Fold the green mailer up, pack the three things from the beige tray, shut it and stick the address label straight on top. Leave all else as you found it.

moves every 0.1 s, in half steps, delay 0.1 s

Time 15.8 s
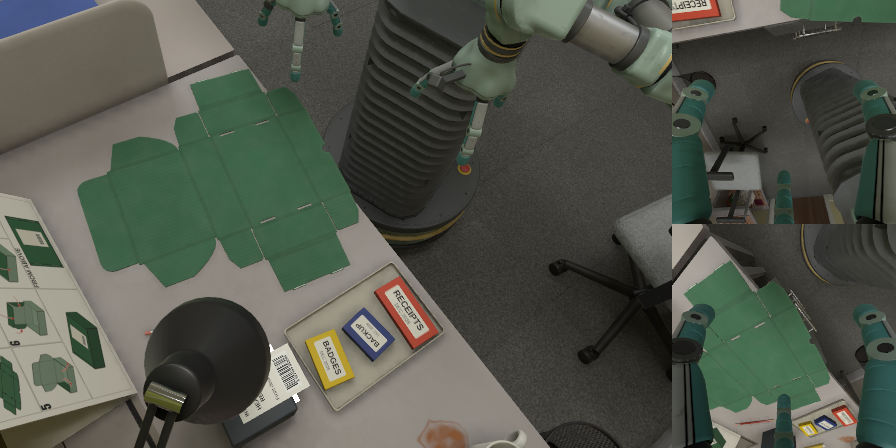C563 R506679432500600500585500447142t500418647i571541647m429541647e464630487 L573661382500600500415500553142t500582647i571459647m429459647e641614367

R502498501 L502498501
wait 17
R500496498500496500500t500501500i499500500m501500500 L499498504500494500500t500499500i499501500m501501500
R495496479500478500500t500502501i497498501m503498501 L489506515497462503500t500491500i492505500m508505500
R489496455500456500500t500507502i492495503m508495503 L480514526495426505500t500488500i490506500m510506500
R482496438500438500500t500502501i498499501m502499501 L472520534494400508500t500489500i490505500m510505500
R481496433500432500500t500504501i494497502m506497502 L467522539494388508500t500492500i490505500m509505500
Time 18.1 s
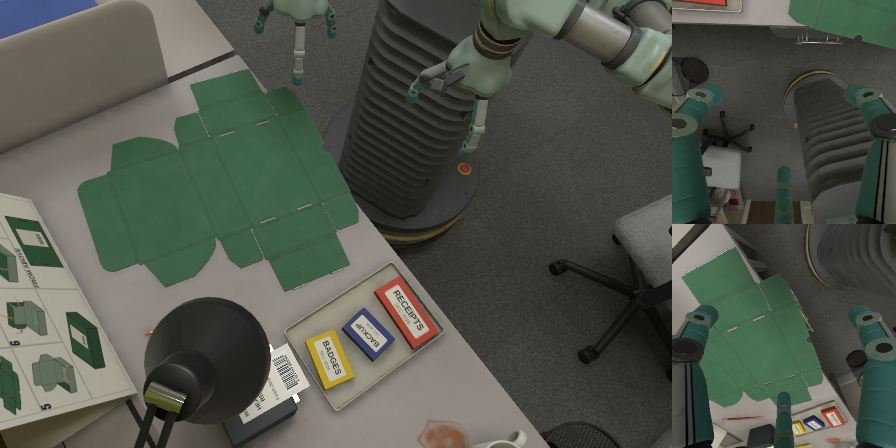C563 R505679427500600501592500460137t500422648i566538648m434538648e465629485 L571663385499600498405500531127t500572647i562464647m438464647e639615367

R480494431498430500500t500497498i504502498m496502498 L467522539494386510500t500494500i490505500m510505500
R481494433498430500500 L467522541495384512500t500495500i491506500m510506500e444538498
R481494433498428500500 L467520541495384514500t500495500i492505500m509505500e444544498
R481494433499428502500 L467522541496384516500t500493500i496502500m504502500e440546501
R480494431499428502500 L467522541498384517500t500492500i497502500m503502500e439548503
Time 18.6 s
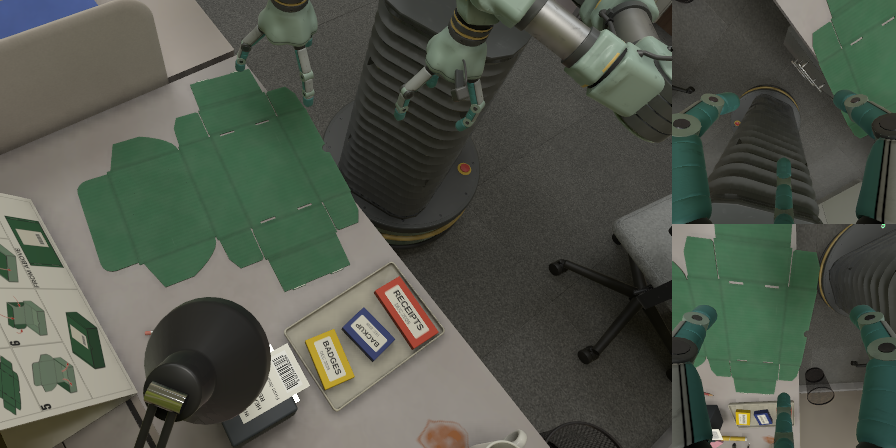C563 R501678413501600501600499509142t500420646i569540647m431540647e469625476 L563668392496600491413492451101t500562647i549472647m451472647e628622366

R480496431498430500500 L467522539499384519500t500501500i496502500m504502500
R482494430498430500500 L467522539499384521500t500493500i484509498m516510498
R481494433498430500500 L467522539499384521500t500497500i499500500m500501500
R481494433499428502500 L467522541502386522500t500494500i498502500m502501500e446526514
R481496433498428500500 L467522541502386524500t500500499i508496500m492495500e449514517
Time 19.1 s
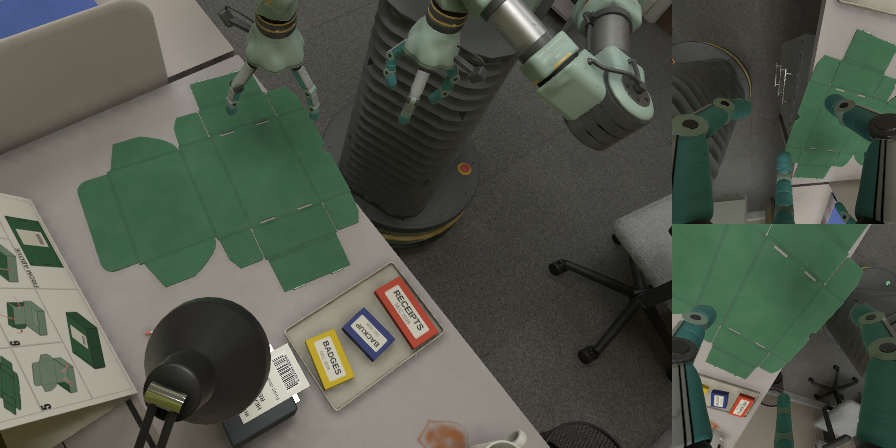C563 R496678398500600500582499557142t500420646i569540647m431540647e475622466 L556673400492598485479483404083t500554647i541476647m459477647e615631368

R481496433498428500500 L467522541503386526500e451506519
R484496436498434500500 L471520538503392526500t500501500e454502520
R488494453499452502500 L478512528503422520500m498499500e469498514
L489506515
hold
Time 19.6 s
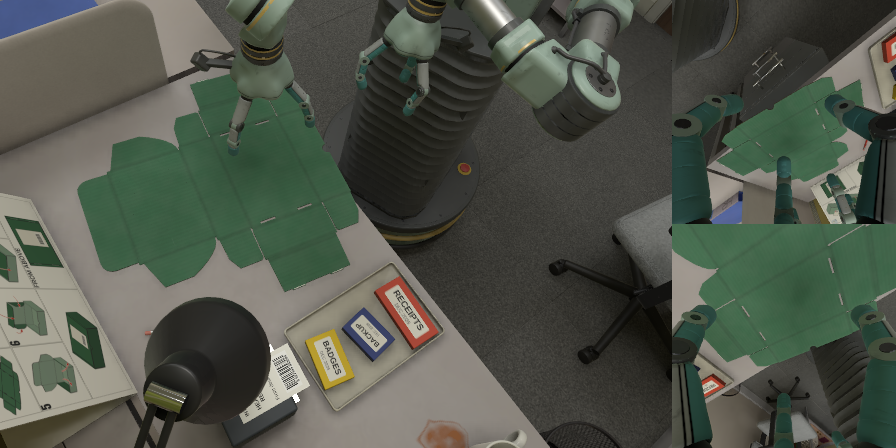C563 R492677385500600500549500587142t500420646i569540647m431540647e483620456 L549677407489597479550487414092t500554647i547473646m453473646e605632371

L502498501500496502500
R502498501
hold
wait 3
R505496503 L503496503
L505496503
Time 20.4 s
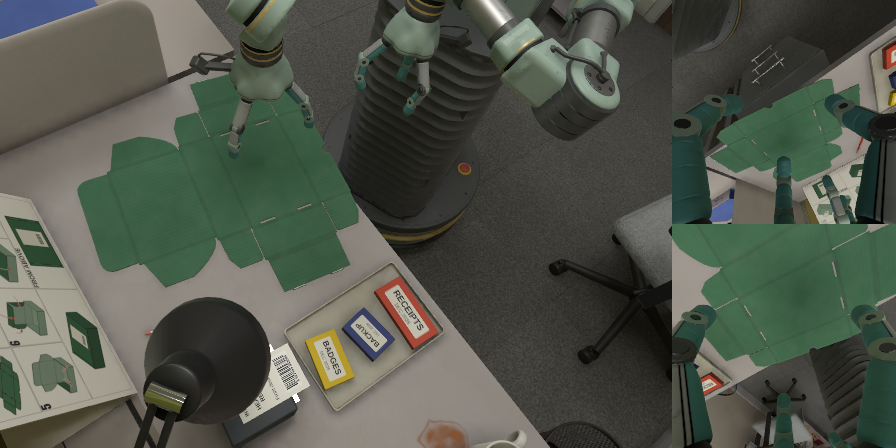C563 R492677384500600500547500588142t500420646i569540647m431540647e483620455 L549677407488597479553488416092t500554647i547473646m453473646e605632372

hold
R503496503 L502496501
hold
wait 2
B501502497
B503510488
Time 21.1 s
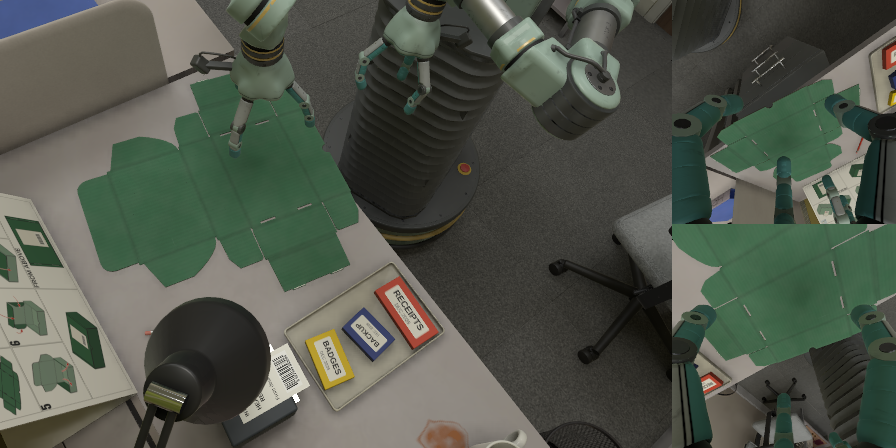C563 R493677385500600500548500588142t500420646i569540647m431540647e483620455 L549677407488597479553488416092t500554647i547473646m453473646e605632372

B506521474
B510531460
B513540448
B516548438
B518554431
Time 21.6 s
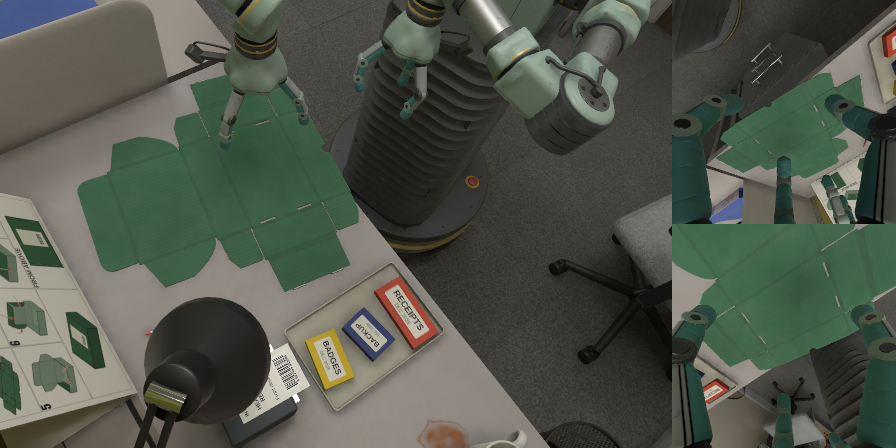C563 R490677388500600500557501582142t500420646i569540647m431540647e489620458 L548677404486597480544488411092t500554647i547473646m453473646e600632362

B520557426
B521558424
B521558424
B520556427
B518552433
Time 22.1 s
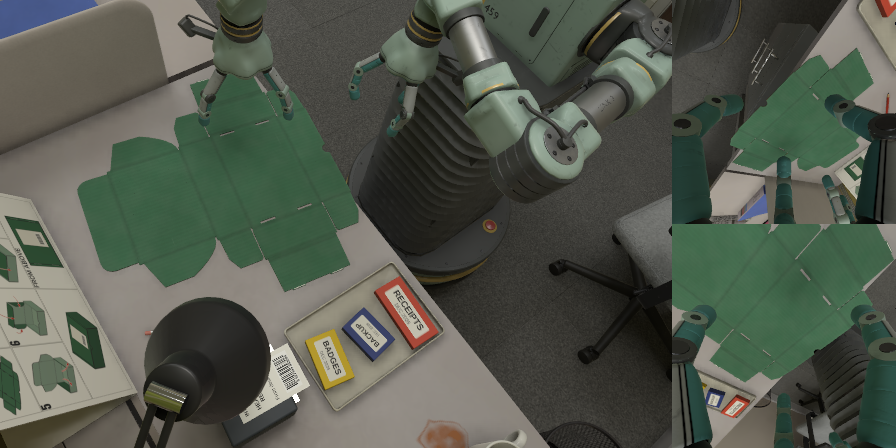C563 R484677395499600500577501564142t500420646i569540647m431540647e502620464 L545677395481597485518488402092t500554647i547473646m453473646e583632342

B515545442
B512537452
B509527464
B505517478
hold
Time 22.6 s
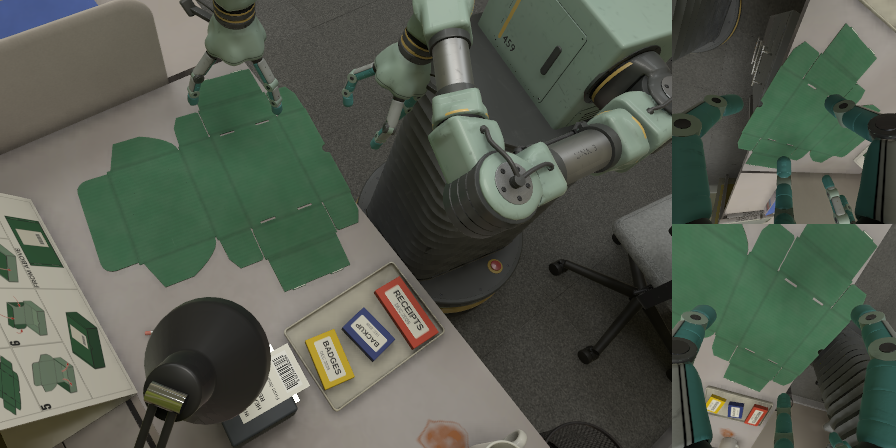C563 R481677402499600500588500547142t500420646i569540647m431540647e512620466 L541677389479597489498488401092t500554647i547473646m453473646e567632330

hold
hold
hold
hold
hold
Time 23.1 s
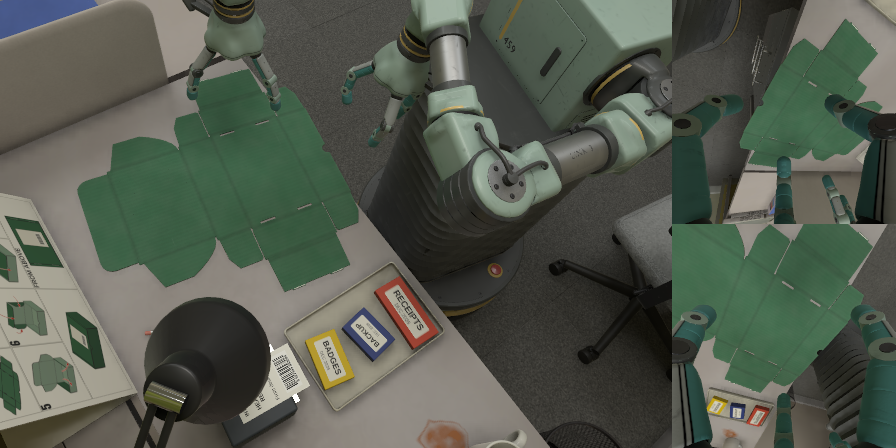C563 R481677403499600500589501546142t500420646i569540647m431540647e513620466 L541677390478597489497488401092t500554647i547473646m453473646e566632329

hold
hold
hold
R498536499 L500514502499500502500t500495499i495503500m505503500
R492576494 L497530505497500505500t500488498i489506498m511506498
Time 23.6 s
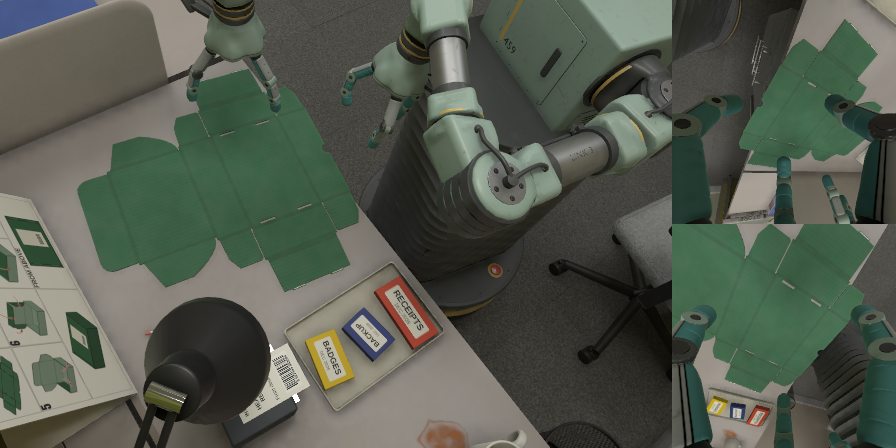C563 R481677403499600500589501546142t500420646i569540647m431540647e513620466 L540677390479597489497488401092t500554647i547473646m453473646e566632329

R488610493500502500500 L496544507498500507500t500488497i489506497m511506497
R485616491500502500500 L494548508496500507500t500489493i489506492m511506492e493526506
R487616491 L496548507496502507500t500489490i488507488m512507488e495516505
R490616492500502500500 L496546509496502507500t500489492i496502498m504502498e495514505
R492616494 L498546509498502507500t500490497i491505497m509506497
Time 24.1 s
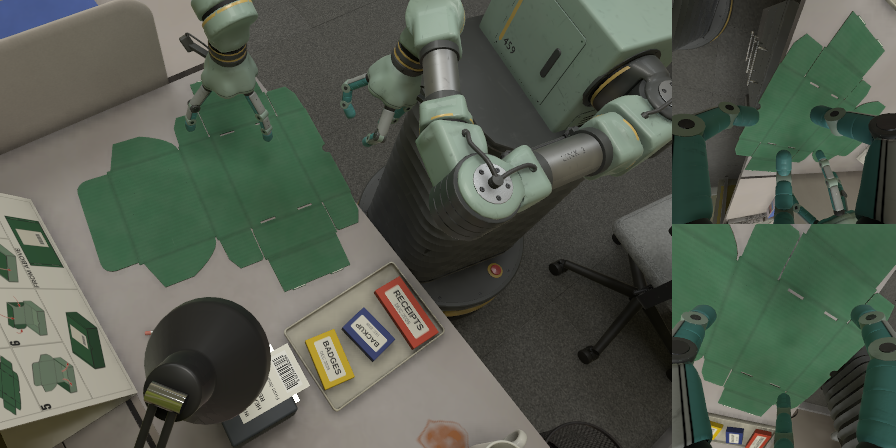C563 R478699401500600500589500545142t500420646i569540647m431540647e511632464 L539686391474596486497485401052t500535637i529483636m471483637e565636330

R493612496 L498546507498500507500t500502500i498501496m502502496
R495598497 L496548507496500509500t500504500i499501495m501501495e494524508
R500580498 L496548507496500509500t500503497i501500497m499499497e494512510
R502560500 L496548507496502509500t500497496
R504544501 L496546507496500507500t500495499i493504496m507504496
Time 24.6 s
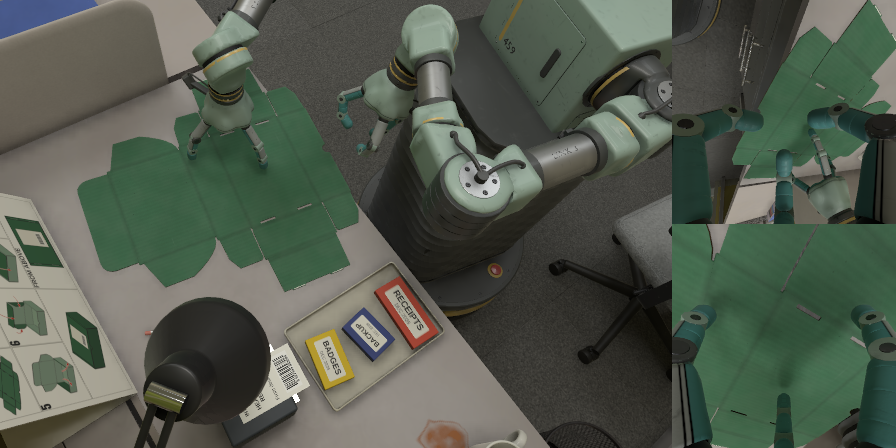C563 R476721400500600500589500545142t500420646i569540647m431540647e510646461 L537697393469594484498483402047t500533634i526485633m474485633e563640332

R504528501 L496546507496500507500t500500501i499500500m500500499
R502518501 L496548507498500507500t500499499i498501499m502501499e493524512
R504518509i499500500 L494548508498502507500i503498502m497498502e493516514
R507518521 L492548508498502507500t500499499m498499501e493516514
R509518537t500500501 L492546508496500507500i502499501
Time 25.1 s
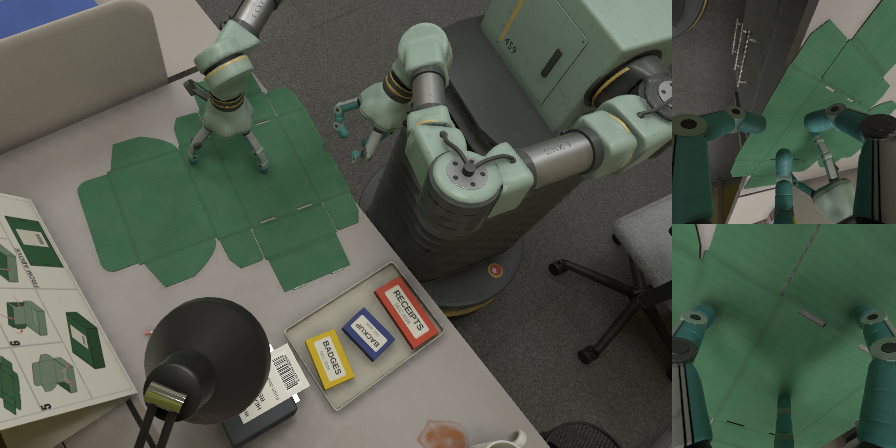C563 R476724400500600500589500545142t500419646i570540646m430540646e511650460 L536707394464591482498480402042t500530632i524486632m475486632e562643335

R511518551t500501501m501501500 L494546508496500507500
R511518553i500501501 L496540507498500507500
R510518547t500503501m505502501 L496536507497502505500
R508526533t500504501 L495532505497500505500
R505532519m507501502 L497528505497500505500
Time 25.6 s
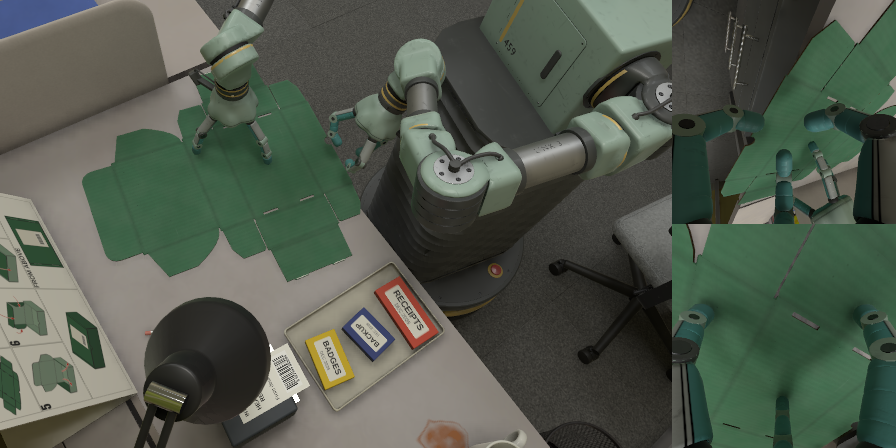C563 R478724407499600501589500545142t500418646i571541646m427540645e510649467 L534716395460589480499477403043t500530633i526485633m474485632e560648339

R505534513i498499501 L499518504
Rt500504502i497498501m508500503 L499508502
R505534513m509500503
Rt500505502m510500504
Ri496497502
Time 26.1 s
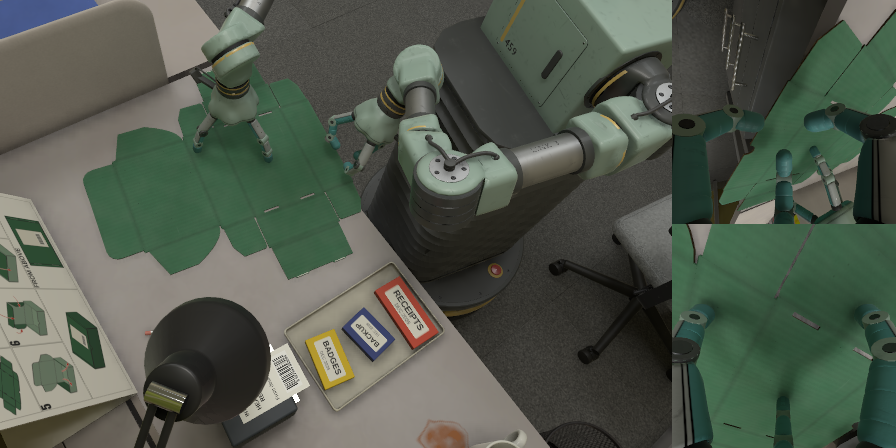C563 R478724408499600500589501545142t500419646i571541645m427541645e510650469 L534719396458588479499476403043t500530633i526485633m474485632e560651340

Rt500505502m511499504
Rt500506502i495497503
Ri495496503m512499504
Ri494496503m513499504 L497500503
Rm513498504
Ri493496503m514498504
Rt500507502i493495503
Rm515498504
Ri492495504
Rm516497505
Rt500508502i491494504 L497514497
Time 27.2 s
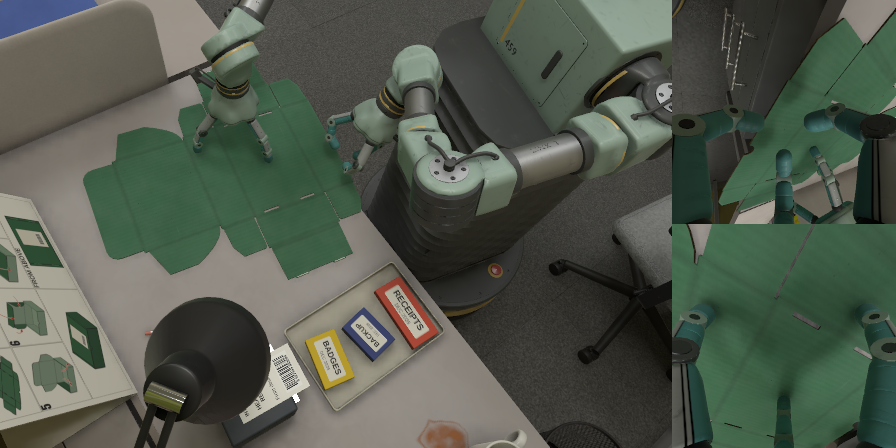C563 R478724408499600500590500544142t500419646i572541646m428541645e510650469 L534719396458588479499477403043t500530633i526485633m474485632e560651341

Rm517496505 L493542487e508524490
Ri490494503 L482556478e510526483
Rm518496505 L466544472
Rt500509503i489494504m519496505 L458518474503500495500
R505534513500500500500i489493504 L462490479507500486500
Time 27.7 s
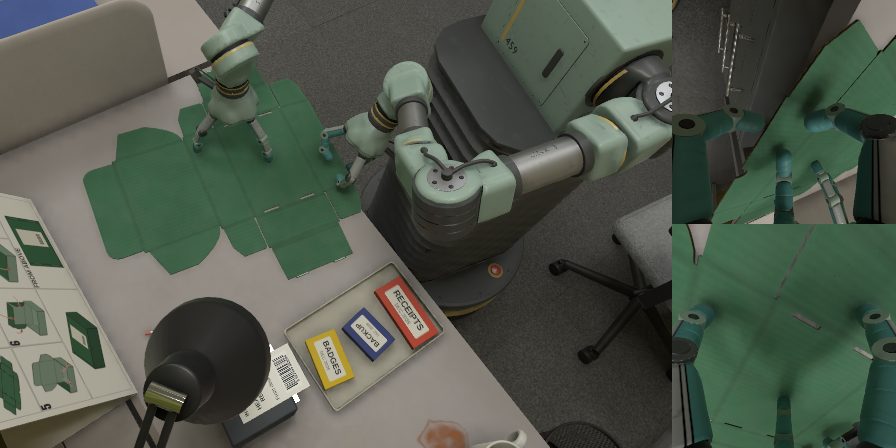C563 R478724408500600500590500544142t500419646i572541645m428541646e510649469 L530727392458588479499476403043t500530633i526485633m474485632e561654339

Ri488493504m520495505 L467468484511500479500
Rt500510503i488493505 L472452487513500472500
Ri487493505m520495505 L467442486514500474500
Ri486493505m520494505 L456438482512500476500i495503497
Rt500510503i486493505m520494505 L444442475508500483500i493504496
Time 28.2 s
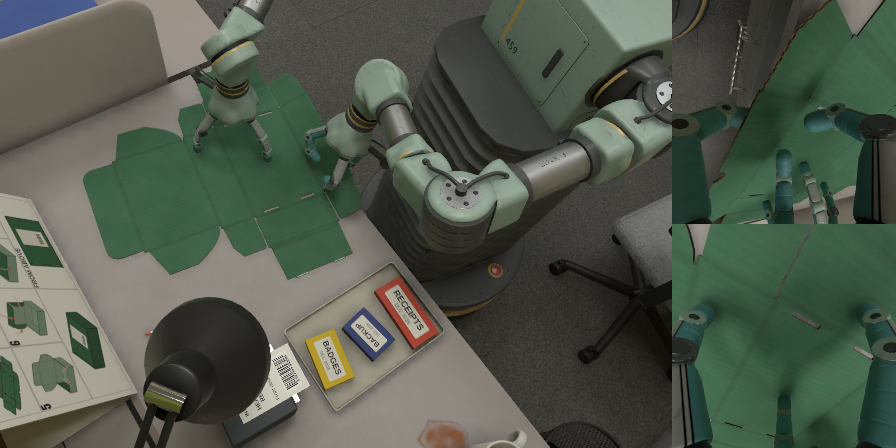C563 R478724408500600500590500544142t500419646i572541645m429541646e510649469 L524721389473595486496485401048t500530633i532481635m474485632e564652333

Ri485493505 L432454470i491505495
Rm521494506 L428474467i489506495
Rt500511504i484492506 L427492465i489506496
L434508469i489506496
Ri483492506m522493506 L444518473
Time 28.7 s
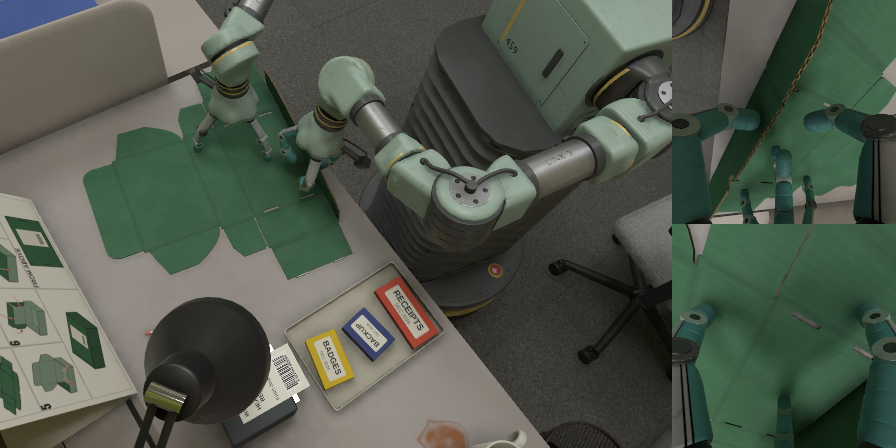C563 R478724408500600500590501544142t500419647i572541646m430541646e510649469 L512714383479597489495488401046t500530633i529483633m474485632e564647332

Rt500511503i483492506 L458518482i490506496
Ri482492506 L474514488
hold
Li495502499
Ri482492505m522493505
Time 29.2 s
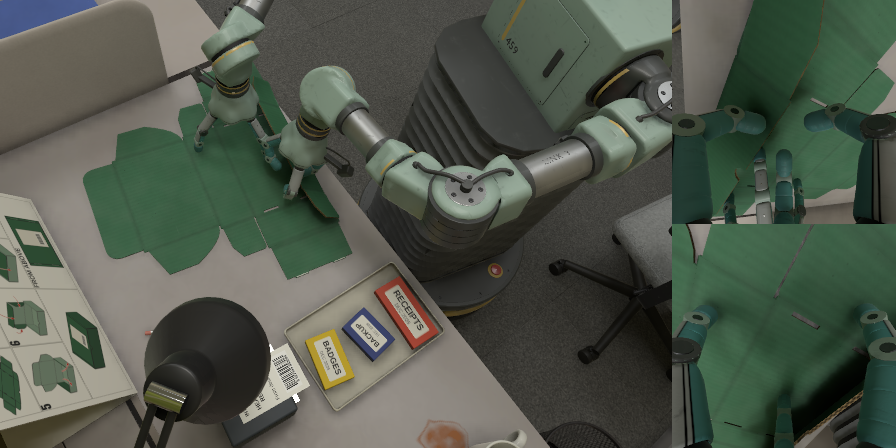C563 R478724408499600500590501544142t500421647i571540646m430541646e510649469 L506717380479597489495488401042t500530633i524486631m474485632e563649333

Ri481492505 Li495502500
Rt500509502 L498502500
L521490511i496502501
Ri481492505m521493505 L552480524500500500500
Rt500508502 L584490530503500495500i497501501
Rm520492505 L601510522506500490500i501499502
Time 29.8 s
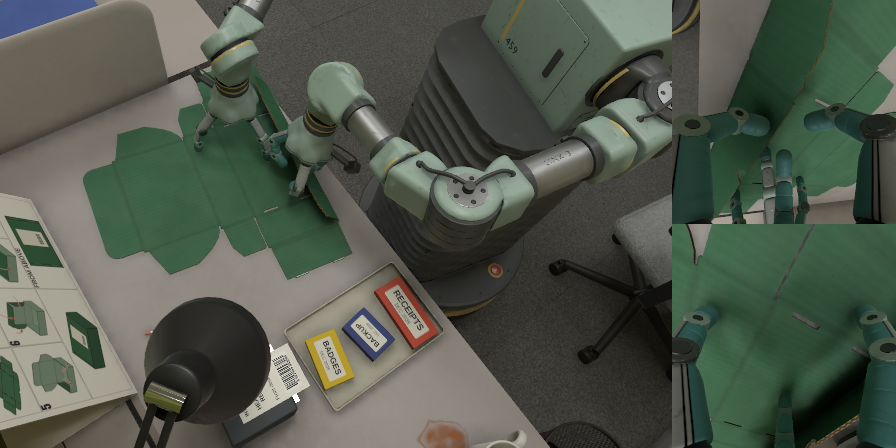C563 R478724408500600500590500544142t500422647i570541646m432541647e510649469 L510715382478597490495488401040t500530633i521488631m474485632e564648332

Rt500507502 L593522483507500486500i502498502
Ri482491505m519492505 L574522444506500484500i503498501
Rt500506502 L551520419506500484500i504498500
Rm518492505 L532518415507500486500
Ri481491505 L501506432505500488500
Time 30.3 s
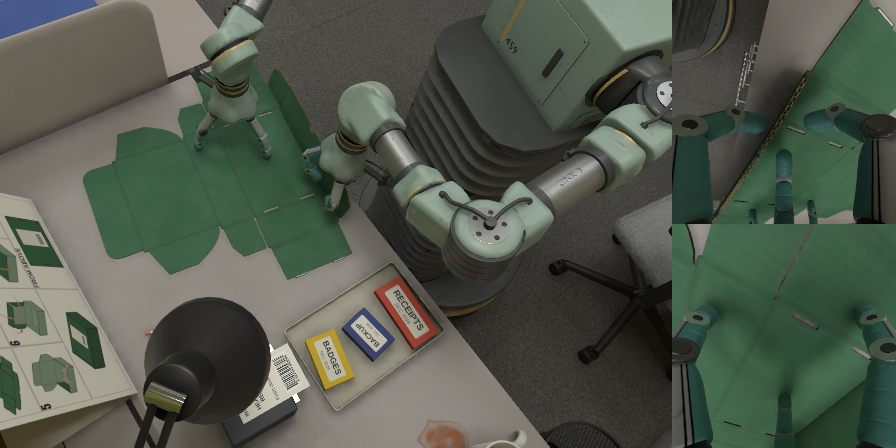C563 R478724408500600500590500544142t500421647i570540646m432540647e510649469 L527719375487599494494493400043t500530633i524486633m474485632e571651321

Rt500506502 L469490452505500488500
Rm517492505 L439478478505500488500
Rt500505502 L421474498505500488500
L412482518505500488500
Rm516493505 L412490537508500492500
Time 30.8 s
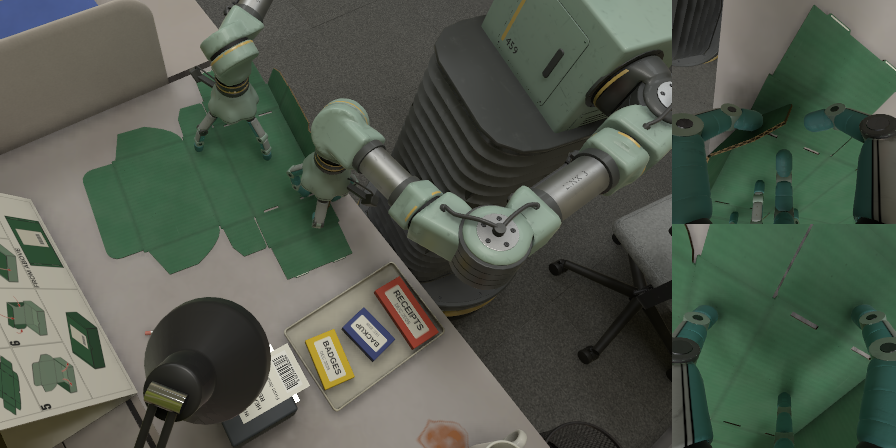C563 R478724408500600500590500545142t500421647i569540647m432540647e510649469 L519717367496600498494498400045t500530633i528485633m474485632e572649319

L428500556512500497500
Rt500505501m516493504 L448506565513500503500
Rm515493504 L477512570514500507500i497500499
L498516566514500507500i497499499
Rt500504501 L512518557512498507500
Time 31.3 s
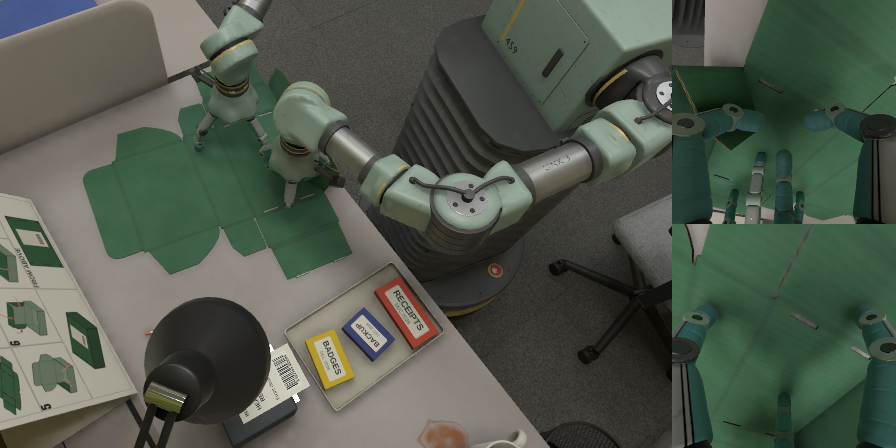C563 R478724408500600500589500545142t500421647i569540647m432539647e510649469 L507717379497600507493507400043t500530633i526486632m474485632e564651332

Rm515494504 L520518546510500506500
Rm514494504 L516514531i500498501
L510508516504500501500
hold
Li501499501
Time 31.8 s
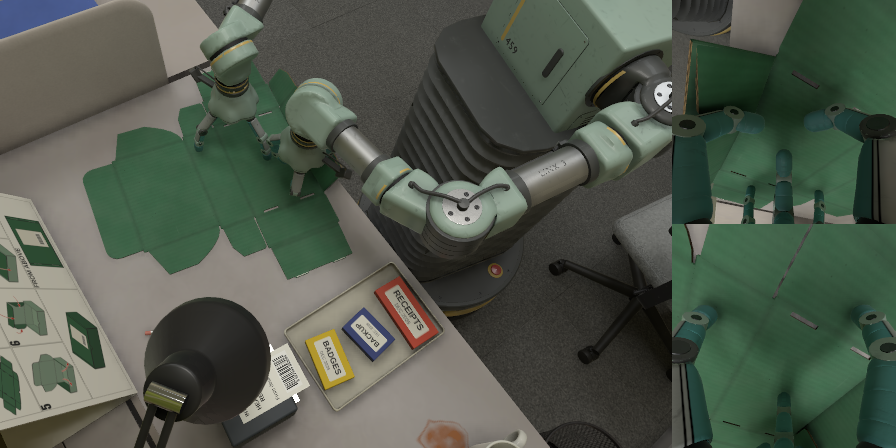C563 R478724408501600500589500545142t500421646i569540647m432539647e510649469 L510720387494599512493512401043t500530633i524485632m474485632e565656332

Rt500504502m513495503 Li502499500
hold
Li502500500
hold
Ri482492505m512495504 L500502498
Rt500503501
Rm512496504
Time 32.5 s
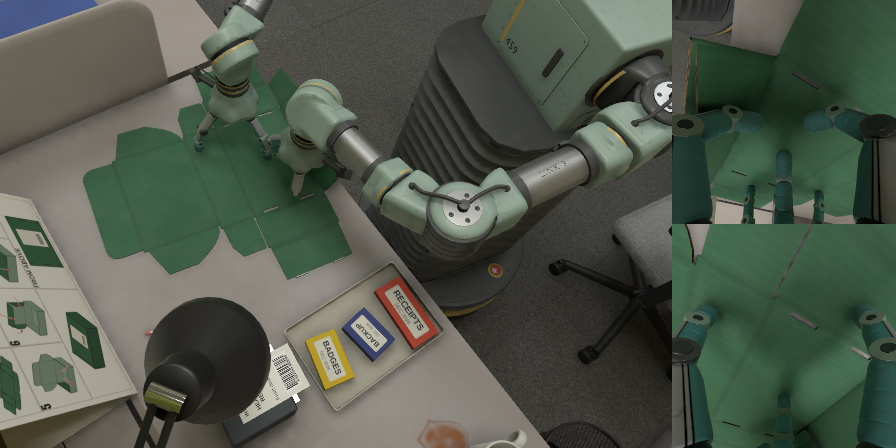C563 R478724408500600500589500545142t500421647i569540647m432539647e510649469 L510720386494599513494512401044t500530633i526485632m474485632e565657332

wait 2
L485488475493500498500i502500501
Rm511496503 L475476449488500495500
Rt500502500 L472468423482500492500
L479468408481498490500i500501500
L477476403483496492500i499500500
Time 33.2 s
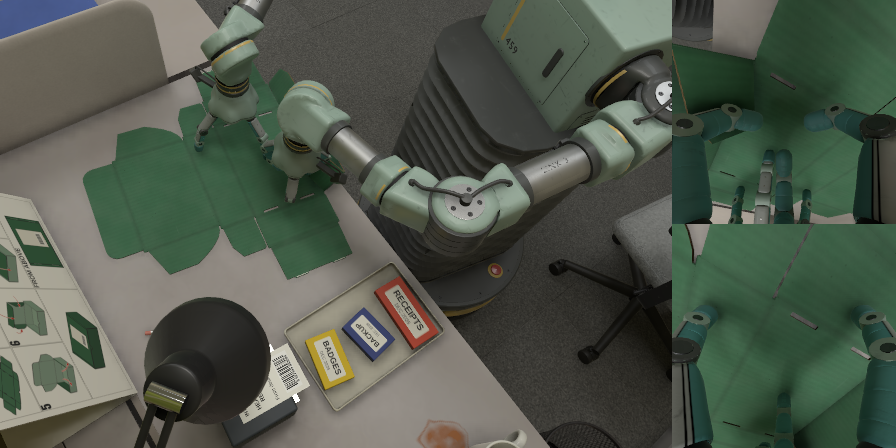C563 R478724408500600500589500545142t500421647i569540647m432539647e510649469 L507718379496600508494507400044t500530633i527485633m474485632e564652332

Rm510497504 L469484403491490496500
L465496420499482502500
Ri483492505 L466504439509472510500
Rt500502501 L470512456514466515500
L472514462517464518500
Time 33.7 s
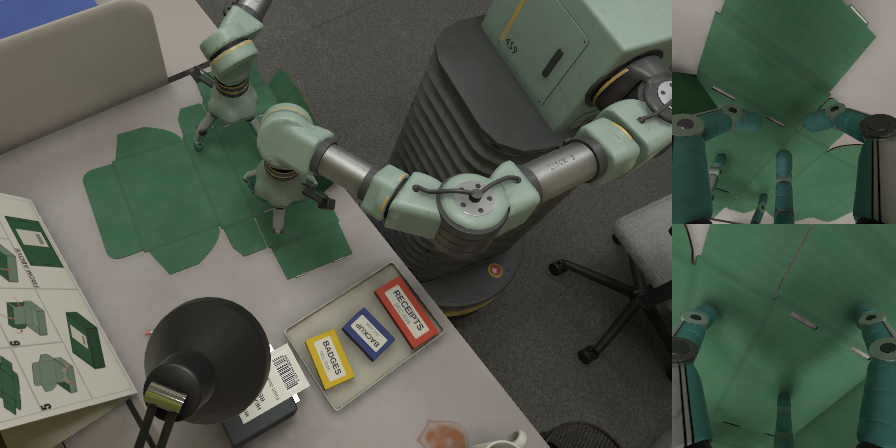C563 R478724408501600500589500545142t500420646i569540647m432539647e510649469 L501715361497600502503502400044t500530633i526485633m474485632e565648329

L472514464519464518500
Rm509498503 L472512464519464516500
L472514464520464515500
L473516466522464513500
L474530472519468512500
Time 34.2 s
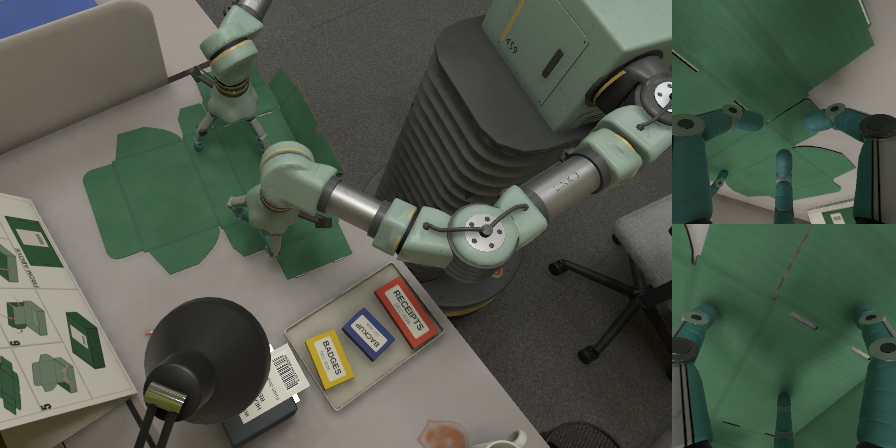C563 R478724408501600500589500545142t500420646i569540647m432539647e510649469 L495718353483598513527517405044t500530633i526485633m474485632e571656322

Rm508498502 L479542481517476508500
Rt500501501i484493505 L485544491510486506500
L492534500
L494520508
L491508515
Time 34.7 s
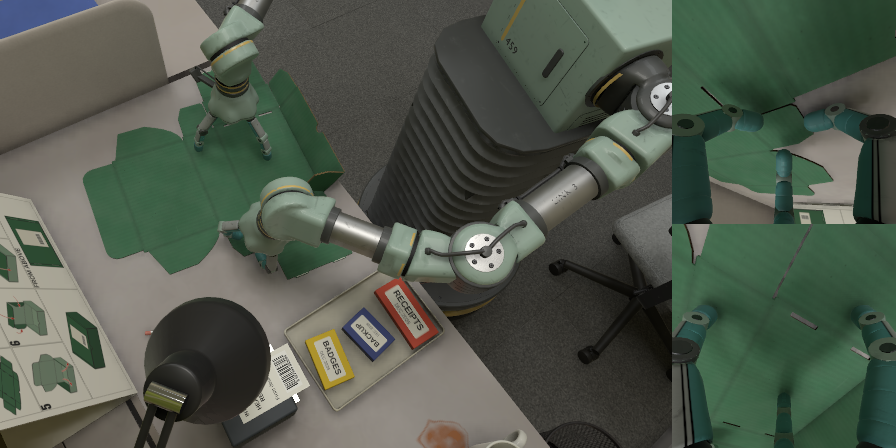C563 R478724408500600500589500545142t500420647i569540647m432539647e510649469 L491725350475595520541529413044t500530633i526485633m474485632e574664321

Rm508499502 L491506521
Rm507499502 L489504523500500500500
L491502523
L493496520t500496500
Rt500501500i484493505m507499503 L494490518
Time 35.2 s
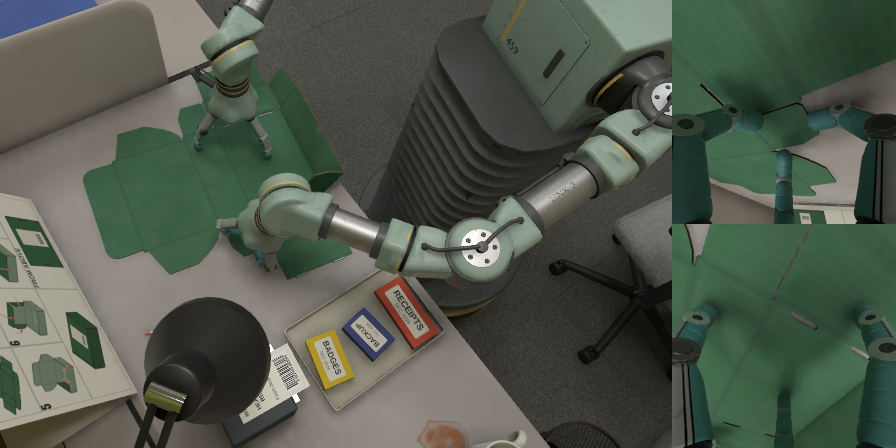C563 R478724408500600500590500544142t500420647i569540647m432540647e510649469 L490725351475595519542528414047t500534633i526485633m474485632e572664323

L494482518t500493499
Rm506499503 L492474518t500491498
Ri485493505 L493464520t500489497
Rt500499500 L490458525t500487496
L489458530t500486495
